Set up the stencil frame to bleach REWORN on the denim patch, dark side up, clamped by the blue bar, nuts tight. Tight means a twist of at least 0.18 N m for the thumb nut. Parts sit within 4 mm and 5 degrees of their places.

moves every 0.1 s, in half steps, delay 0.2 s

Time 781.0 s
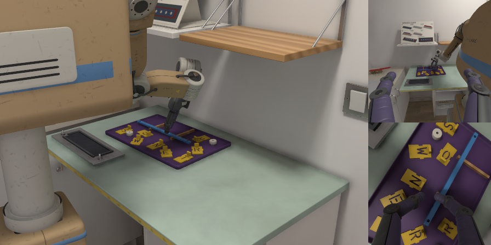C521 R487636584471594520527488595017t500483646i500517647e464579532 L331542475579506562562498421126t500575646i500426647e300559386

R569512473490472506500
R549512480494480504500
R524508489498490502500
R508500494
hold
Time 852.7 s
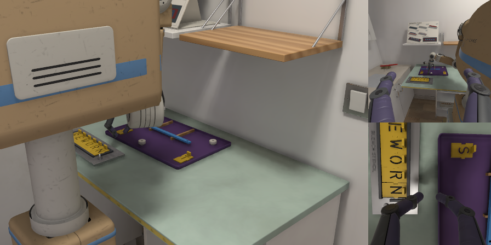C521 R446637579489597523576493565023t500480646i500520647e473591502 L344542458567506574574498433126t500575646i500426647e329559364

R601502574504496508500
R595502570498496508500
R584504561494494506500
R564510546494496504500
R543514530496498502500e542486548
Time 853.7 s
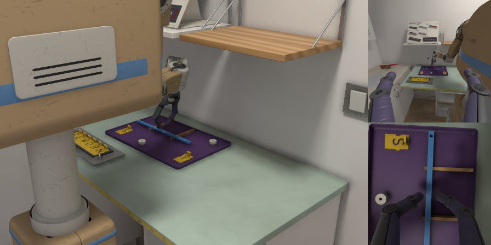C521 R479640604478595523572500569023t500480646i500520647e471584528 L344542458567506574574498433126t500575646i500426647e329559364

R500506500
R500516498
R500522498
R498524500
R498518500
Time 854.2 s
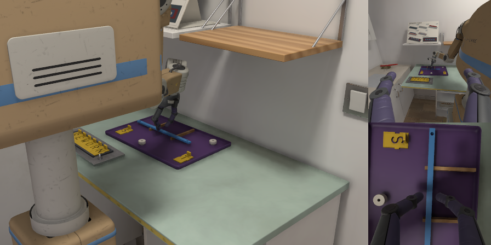C521 R478644604479595522572500569023t500480646i500520647e473585527 L344542458567506574574498433126t500575646i500426647e329559364

R500510498
R502502498
R502500498
hold
Rt500505500i500495500
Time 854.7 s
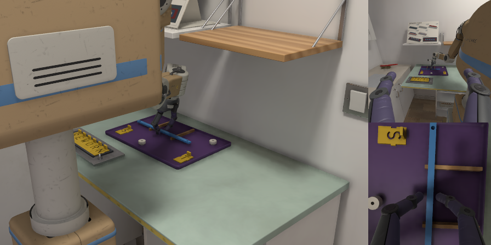C521 R478647604479595522572500569023t500480646i500520647e474585527 L344542458567506574574498433126t500575646i500426647e329559364

hold
Rt500505500i500495500
Rt500505500i500495500
Rt500505500i500495500
Rt500505500i500495500
Rt500502499i500496498
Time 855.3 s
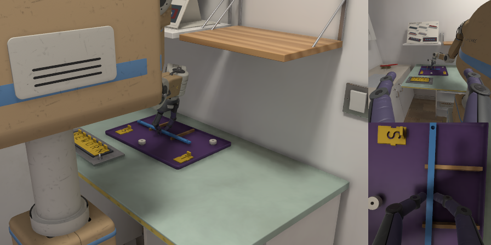C521 R478647604479595522572500569010t500487647i500514647e474585527 L344542458567506574574498433126t500575646i500426647e329559364

Rt500505497i500491496
hold
Rt500507497i500491496
Ri500491497
hold
hold
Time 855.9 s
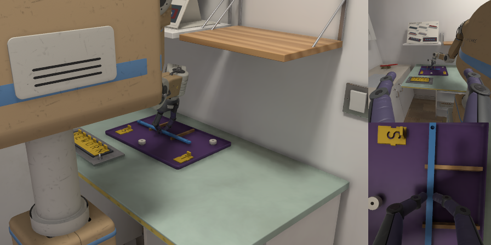C521 R478647604479595522572500569008t500488646i500513646e474585527 L344542458567506574574498433126t500575646i500426647e329559364

hold
hold
R500496498
hold
hold
hold
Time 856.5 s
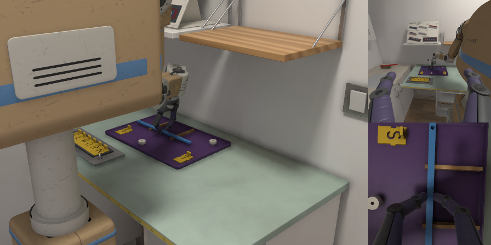C521 R478647604479595522572500569008t500488646i500513647e474585527 L344542458567506574574498433126t500575646i500426647e329559364

R502492500
R502486500
R500476498
R500468498
R492460496
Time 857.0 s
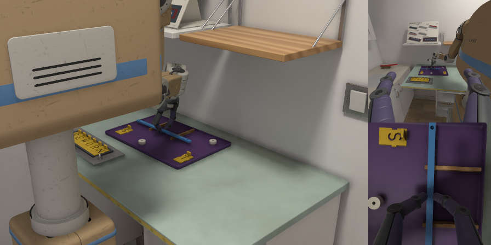C521 R478645604479595523572500569008t500488646i500513647e472585527 L344542458567506574574498433126t500575646i500426647e329559364

R478458491
R451466478498502500500
R423476467
R405486460500502500500
R397490458
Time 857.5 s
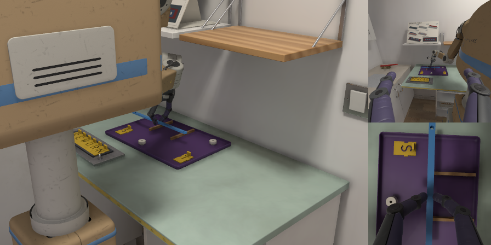C521 R472636602479595522573500569008t500488646i500513647e467585525 L344542458567506574574498433126t500575646i500426647e329559364

R394496456500502502500
R395498458500502502500
R399500460500502502500
R395502460500502502500
R395506458500502502500
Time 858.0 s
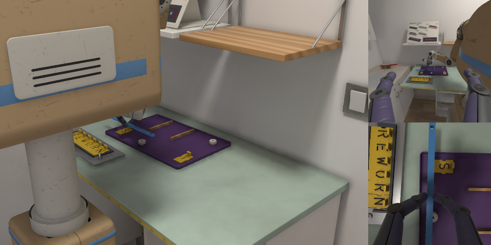C521 R445635591480595523574499567008t500488646i500513647e463588512 L343542458567506574574498433126t500575646i500426647e329559364

R397508458500502502500
R407510461
R421514469500502502500
R445520478
R466522487
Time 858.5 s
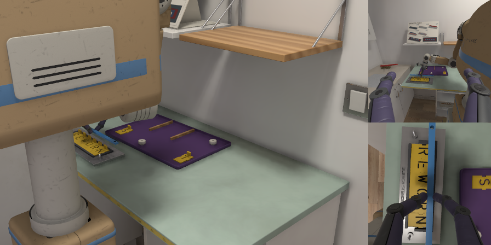C521 R415637579480595523575499566008t500488646i500513647e467589512 L343542458567506574574498433126t500575646i500426647e329559364

R486512495
hold
R504498500
hold
hold
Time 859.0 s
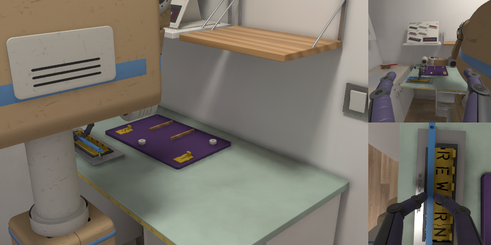C521 R408641577480595524576500565008t500488646i500513647e466588513 L343542458567506574574498433126t500575646i500426647e329559364

hold
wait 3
R504500502
R504504502500502500500
R502506500t500505498i500490496
R502506500500502500500
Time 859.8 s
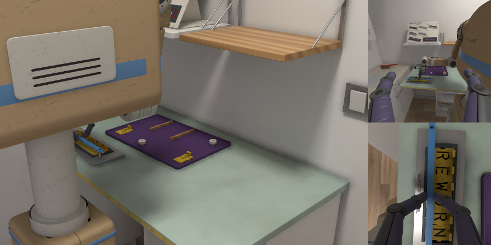C521 R408641577480595524576500565008t500488646i500513647e466588513 L343542458567506574574498433126t500575646i500426647e329559364

hold
hold
hold
R504500498
R504504498
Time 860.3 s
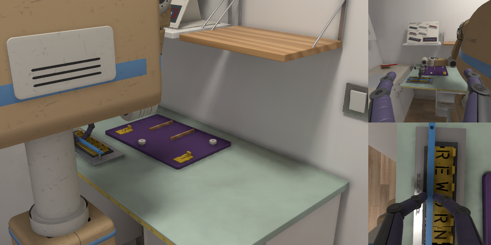C521 R408643577480595524577500564008t500488646i500513647e467588513 L343542458567506574574498433126t500575646i500426647e329559364

R502506500
R502506500498500500500
R502504500
R502502498
hold
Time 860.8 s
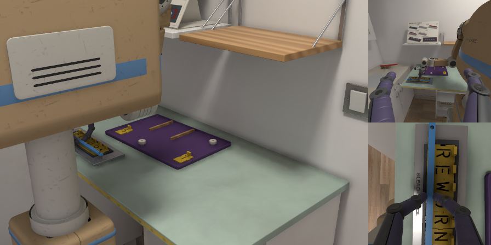C521 R408644577480595523577500564008t500488646i500513647e466588513 L343542458567506574574498433126t500575646i500426647e329559364

hold
hold
Rt500503499i500495498
Rt500500501i500499500
R504498500t500498500i500502500
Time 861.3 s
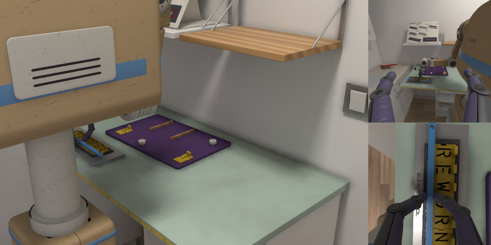C521 R408645577480595523577500564008t500488646i500513647e466588513 L343542458567506574574498433126t500575646i500426647e329559364

Rt500495500i500504500
hold
Rt500497500
Rt500498500
hold
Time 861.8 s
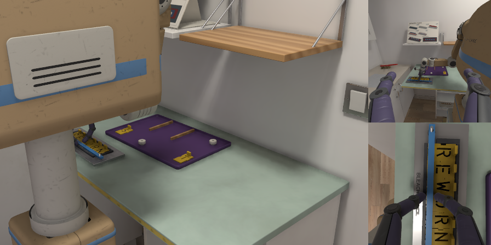C521 R408645577480595523577500564017t500483646i500517647e466588513 L343542458567506574574498433126t500575646i500426647e329559364

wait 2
R502490500
R502480500
R502470498
R506466500500502502500t500494500i500505500
R522472505504506502500t500491500i500509500
R542480512506512502500
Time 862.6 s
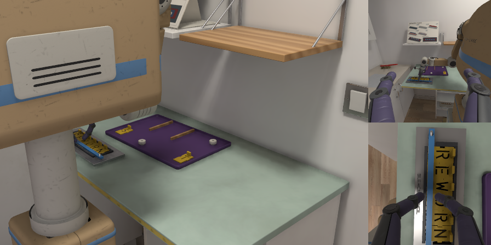C521 R408640577480595523577500564019t500482646i500518647e466588513 L343542458567506574574498433126t500575646i500426647e329559364

R569488521510520504500
R593494525512526506500
R607498526514530507500e561506466
R611498522512532506500e557504466
R615498520512534506500e546502460
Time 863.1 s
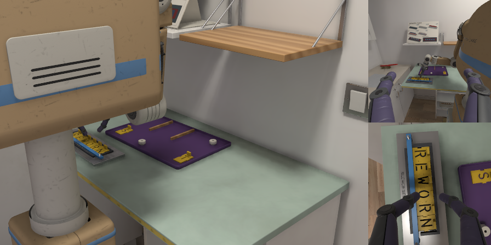C521 R422637581481593532585499553036t500473646i500526647e474590508 L343542458567506574574498433126t500575646i500426647e329559364

R617498518510536506500e528500455
R616498514508536506500e516498457
R616500510508536506500e503498460
R616500506506534504500
R616500502504534502500
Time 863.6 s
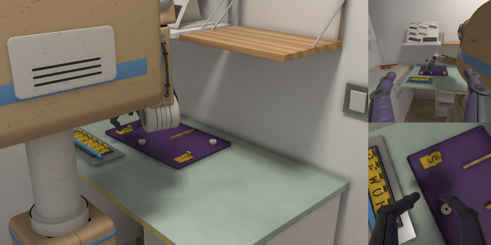C521 R455636587488588546598502522037t500473646i500526647e482590494 L343542458567506574574498433126t500575646i500426647e329559364

R616500500502536502500
R618500496500536502500
R620502492500536500500
R616502490498536498500
R617502486496536498500e522502509
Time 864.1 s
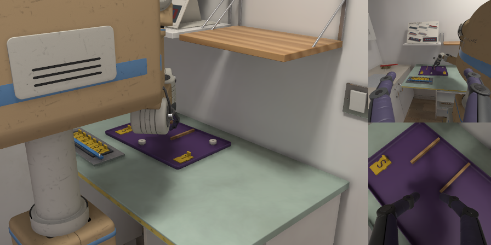C521 R482637587499587550600505493037t500473646i500526647e477590491 L343542458567506574574498433126t500575646i500426647e329559364

R615502482496534498500e528500509
R605504482496530496500e534500507
R593506481494528494500e536498503
R571510485496522496500e534498501
R548512488498514496500e528498497
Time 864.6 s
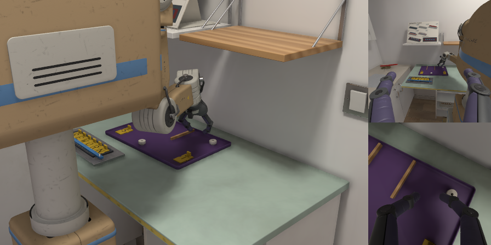C521 R514639583516588545592503461037t500473646i500526647e482590494 L344542458567506574574498433126t500575646i500426647e329559364

R526508493498508498500
hold
hold
hold
hold
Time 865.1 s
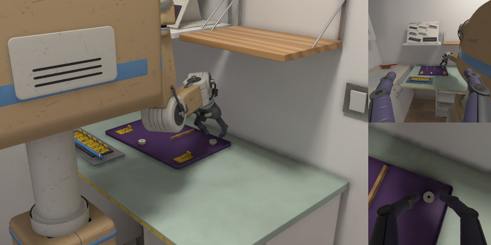C521 R523641581522588541588500452037t500473646i500526647e485590494 L344542458567506574574498433126t500575646i500426647e329559364

hold
R500508500500502500500
R500518500500506500500
R500524498500510500500
R500526498500510500500
R500520498500506500500
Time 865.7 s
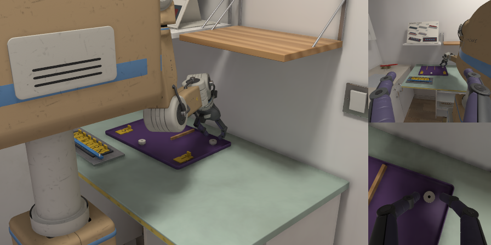C521 R522643581523588541587500450037t500473646i500526647e488590493 L344542458567506574574498433126t500575646i500426647e329559364

R500512500500504500500
R502504500
hold
hold
Rt500506500i500493499
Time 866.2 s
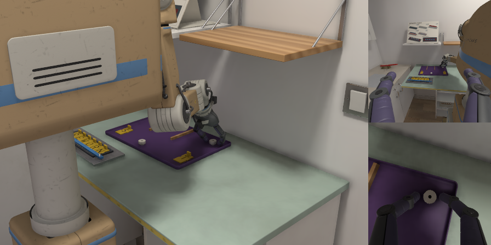C521 R522647581525588539584500446037t500473646i500526647e489590493 L344542458567506574574498433126t500575646i500426647e329559364

Rt500502500i500497499
Rt500505499i500492498
Rt500505500i500495500
hold
Rt500504501i500497501
Rt500501499i500498499
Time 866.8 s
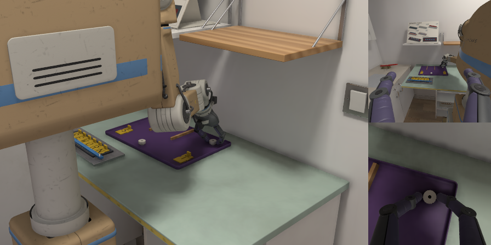C521 R522647581525588539584500446023t500480646i500519646e489590493 L344542458567506574574498433126t500575646i500426647e329559364

Rt500504498i500493497
Rt500507497i500488496
Rt500508497i500488496
Rt500509497
hold
